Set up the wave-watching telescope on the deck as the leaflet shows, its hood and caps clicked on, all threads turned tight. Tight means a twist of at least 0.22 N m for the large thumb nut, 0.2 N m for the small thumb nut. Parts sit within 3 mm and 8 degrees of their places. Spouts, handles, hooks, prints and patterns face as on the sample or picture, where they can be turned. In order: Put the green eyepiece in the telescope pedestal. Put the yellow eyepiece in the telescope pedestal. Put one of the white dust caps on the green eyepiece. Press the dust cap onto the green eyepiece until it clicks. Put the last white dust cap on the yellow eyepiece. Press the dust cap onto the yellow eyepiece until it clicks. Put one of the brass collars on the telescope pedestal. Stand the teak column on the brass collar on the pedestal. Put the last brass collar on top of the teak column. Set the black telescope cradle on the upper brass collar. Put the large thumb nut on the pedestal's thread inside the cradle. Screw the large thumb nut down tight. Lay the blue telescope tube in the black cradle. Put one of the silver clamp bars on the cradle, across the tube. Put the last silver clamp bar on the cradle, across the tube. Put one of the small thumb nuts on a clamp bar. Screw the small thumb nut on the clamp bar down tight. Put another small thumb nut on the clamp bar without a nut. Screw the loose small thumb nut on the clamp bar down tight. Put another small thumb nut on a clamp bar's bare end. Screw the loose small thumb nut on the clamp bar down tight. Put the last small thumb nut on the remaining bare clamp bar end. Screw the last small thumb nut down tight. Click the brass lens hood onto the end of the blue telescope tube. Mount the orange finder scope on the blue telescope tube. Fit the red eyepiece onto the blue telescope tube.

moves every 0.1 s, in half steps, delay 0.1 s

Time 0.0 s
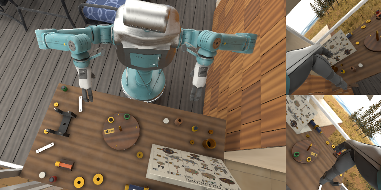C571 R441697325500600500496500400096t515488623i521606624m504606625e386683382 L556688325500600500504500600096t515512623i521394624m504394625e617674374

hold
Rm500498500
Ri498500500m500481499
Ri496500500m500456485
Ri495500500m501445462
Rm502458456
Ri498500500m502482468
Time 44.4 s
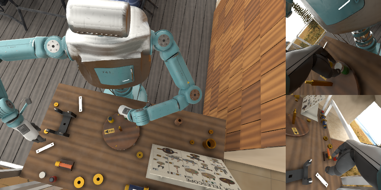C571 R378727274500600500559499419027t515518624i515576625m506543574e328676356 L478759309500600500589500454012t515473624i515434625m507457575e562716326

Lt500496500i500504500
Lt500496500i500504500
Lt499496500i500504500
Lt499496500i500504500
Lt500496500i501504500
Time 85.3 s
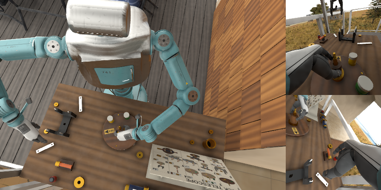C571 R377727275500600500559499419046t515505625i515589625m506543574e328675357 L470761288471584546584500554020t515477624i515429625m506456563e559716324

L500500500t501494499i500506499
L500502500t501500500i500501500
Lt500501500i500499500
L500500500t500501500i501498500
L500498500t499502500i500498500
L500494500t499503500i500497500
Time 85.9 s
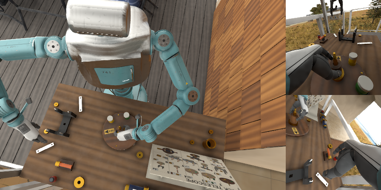C571 R377727275500600500559499419046t515505625i515589625m506543574e328675357 L470761288471584546584500554023t515479624i516426625m506456563e559716324

L500482500t500507500i500494500m500501504
L500468500m500502507
L500464500i500496500m500501509
L500470500
L502482499m500499504
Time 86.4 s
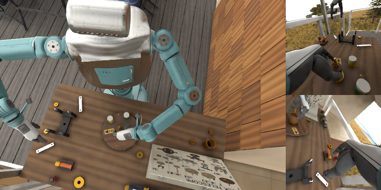C571 R377727275500600500559499419046t515505625i515589625m506543574e328675357 L470755288471584546584500554032t515486624i516420625m506457571e560714324

Lm500499503
hold
hold
R504506489503508497500 L498474501
R512512477507516490500 L498444501
R525522454509522485500 L500412500
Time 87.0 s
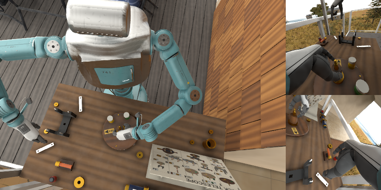C571 R378728274501600500557499418046t515505625i515589625m506543574e328676356 L470752288471584546584500554033t515486624i515420625m506456574e561713323

R538532433508526483500 L500396500
R545540420508530483500 L500392500e509446481
R547542415508530483500e529540419 L503404501e508448483
R549542414507530481500 L515426509497500497500
R549542414504530480500 L532446518491502495500
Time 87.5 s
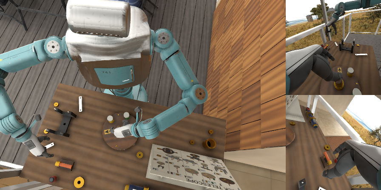C571 R388736258516598507537500407046t515505625i515589625m506543574e332685339 L471727288471584545584500554033t515486624i515420625m506456574e563701319

R548546417504530480500 L560460532489504494500
R548548417503530481500 L583466544488504492500
R548550417500530480500 L598474552487504491500
R547552420500530480500 L601482553487504491500
R544558423500532480500 L602490555488504492500
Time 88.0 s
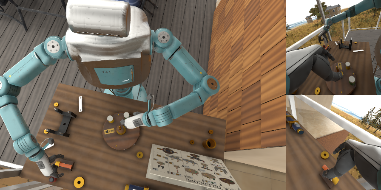C571 R401747236535594504511500401046t515505625i515589625m506543574e344696321 L487717296477590537585500552033t515486624i515420625m506456574e577694328

R542562427497532479500 L602496555488504492500
R537570435495530480500 L603500554487504491500
R530570445496528482500e558542474 L603504554487504491500
R519560465496522486500 L603508554487504491500
R508542483497514493500 L603510554488504492500
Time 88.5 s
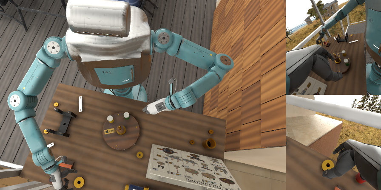C571 R412764219551586493485501401046t515505625i515589625m506543574e360708311 L514716310485595526587500550033t515486624i515420625m506456574e594688355

R500524496 L601514553486504493500
R499508498497502499500 L601516553485504491500
L603520553487504491500e489434626
R500500500500502500500 L601524553487504491500e477444615
L598528552485504491500
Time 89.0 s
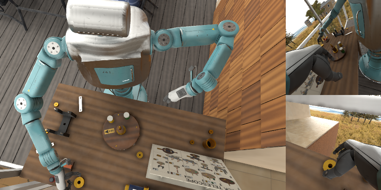C571 R414769216554584488479500402046t515505625i515589625m506543574e364711310 L540720323492599514588500547033t515486624i515420625m506456574e597672390

L593530550485504491500
L574526539487504491500
L549520526488504492500
R499500498 L525510513493502494500
hold
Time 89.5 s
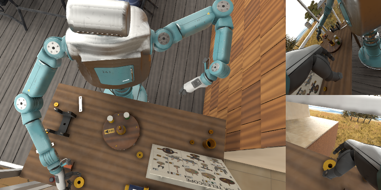C571 R414769216553584488478500402046t515505625i515589625m506543574e364711310 L561726334499600501590500545033t515486624i515420625m506456574e590663410

hold
R500500500
hold
R500512500
R500532500
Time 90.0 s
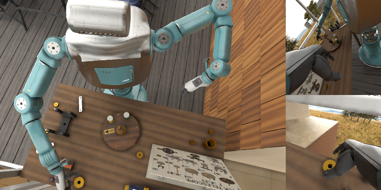C571 R414769216553584488478500402046t515505625i515589625m506543574e364711310 L562727335500600500590500544033t515486624i515420625m506456574e589663411

R500548500500498500500t500504500i500494500
R499550498t500510500i500489500
R499538498t500511500i500488500
R500520500t500510500i500495500
Rt501500500i500497500
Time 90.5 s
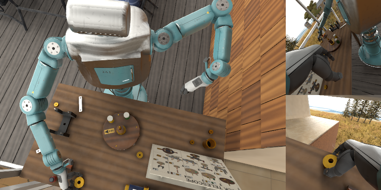C571 R414779216554584488479500402035t515512625i515580625m506543574e369715310 L562727335500600500590500544033t515486624i515420625m506456574e589663411

Rt501507499i501490499m500500498
Rt501514498i502482497m500500497
Rt500518498i502481497m500500497
Rt500521497i502479496m500500497
R500496500m500500497
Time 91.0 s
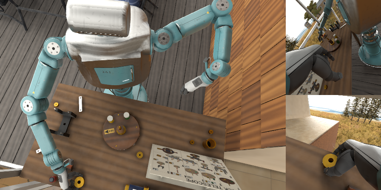C571 R414780216553584488479500402033t516513624i516578625m506543572e369715310 L562727335500600500590500544033t515486624i515420625m506456574e589663411

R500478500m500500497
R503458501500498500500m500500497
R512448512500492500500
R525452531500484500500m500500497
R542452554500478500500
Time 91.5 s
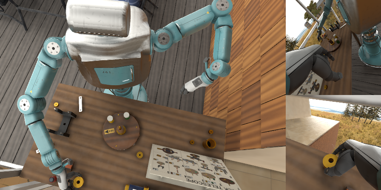C571 R414774217553584490481500402032t514513625i516578625m506544567e365713310 L562727334500600500590500544033t515486624i515420625m506456574e589663411

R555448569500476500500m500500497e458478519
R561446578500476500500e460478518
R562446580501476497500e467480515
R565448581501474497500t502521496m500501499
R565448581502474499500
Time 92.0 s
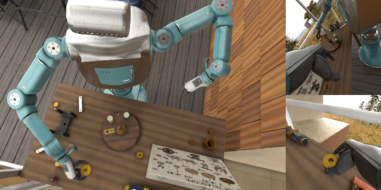C571 R428761235554584500501500400032t514513625i516577625m506544564e356708315 L562727334500600500590500544033t515486624i515420625m506456574e589663411

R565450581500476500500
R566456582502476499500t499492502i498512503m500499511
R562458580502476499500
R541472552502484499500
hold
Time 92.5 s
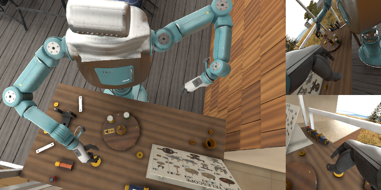C571 R444748256553584512522500403017t515524624i516570625m507543571e353706316 L562727335500600500590500544033t515486624i515420625m506456574e589663411

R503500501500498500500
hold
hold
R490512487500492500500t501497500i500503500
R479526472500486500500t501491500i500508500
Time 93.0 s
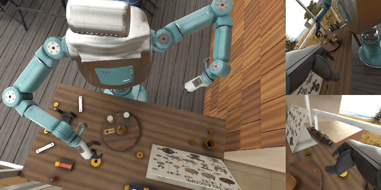C571 R446747258553584514525500403024t515520624i515574626m506543574e353706316 L562727335500600500590500544033t515486624i515420625m506456574e589663411

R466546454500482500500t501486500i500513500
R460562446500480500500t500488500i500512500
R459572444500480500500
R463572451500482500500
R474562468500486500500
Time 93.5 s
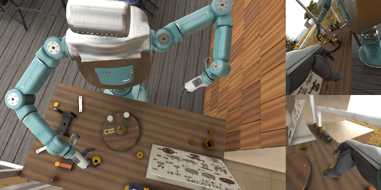C571 R438759248550584522540500408045t515506624i515588626m506543574e357707313 L562727335500600500590500544033t515486624i515420625m506456574e589663411

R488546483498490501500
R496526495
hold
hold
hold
